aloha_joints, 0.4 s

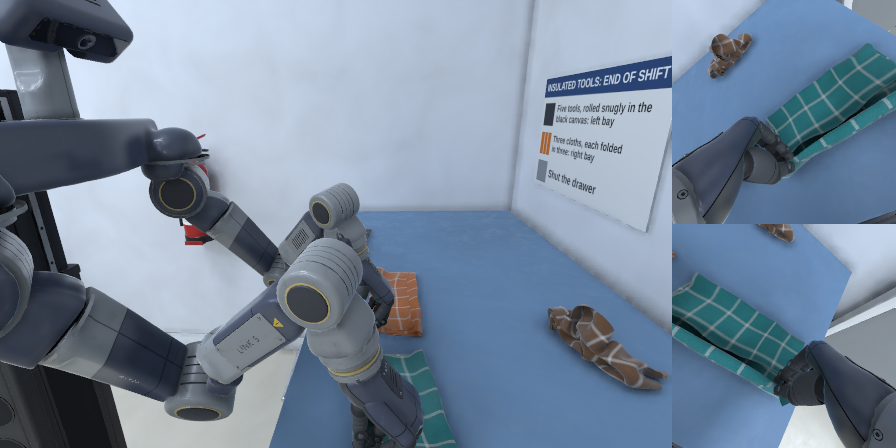R joints -41 44 45 105 -29 -115 -17, 452 -139 897, -32 7 -94, 95 1 -32, 0, tips 15 40 126, 21 52 126, 4 50 126, -12 47 122, -28 49 109. L joints 20 44 -47 105 29 -116 43, 444 94 897, -32 -7 -95, -95 -1 32, 0, tips 16 -38 125, 21 -52 126, 4 -52 126, -13 -47 122, -28 -49 109. Torso joints 527. Base. Camera 454 -475 1282, -8 95 -30, 100 7 -4
[0.348, 0.775, -0.821, 1.840, 0.508, -2.016, 0.759, 0.00, 0.016, -0.038, 0.125, 0.021, -0.052, 0.126, 0.004, -0.052, 0.126, -0.013, -0.047, 0.122, -0.028, -0.049, 0.109, -0.724, 0.762, 0.794, 1.840, -0.506, -2.016, -0.290, 0.00, 0.015, 0.040, 0.126, 0.021, 0.052, 0.126, 0.004, 0.050, 0.126, -0.012, 0.047, 0.122, -0.028, 0.049, 0.109, 0.527, 0.000, 0.000, 0.000]

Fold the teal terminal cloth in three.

[0.315, 0.928, -0.812, 1.560, 0.690, -1.992, 0.745, 0.00, 0.016, -0.056, 0.119, 0.020, -0.042, 0.123, 0.005, -0.046, 0.124, -0.013, -0.048, 0.122, -0.028, -0.049, 0.109, -0.638, 0.931, 0.819, 1.554, -0.641, -2.011, -0.322, 0.00, 0.017, 0.058, 0.119, 0.020, 0.042, 0.122, 0.004, 0.046, 0.124, -0.012, 0.048, 0.122, -0.028, 0.049, 0.109, 0.527, 0.000, 0.000, 0.000]
